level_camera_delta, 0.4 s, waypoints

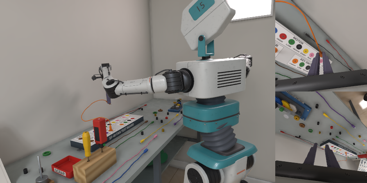R 307 250 1489, -71 71 2, -3 0 -100, 30. L -226 285 1329, -5 94 34, -29 -34 89, 11. Base. Camera 1324, -1 17 99, 100 6 0

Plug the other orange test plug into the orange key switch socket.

R500500500 L557486462485543546489
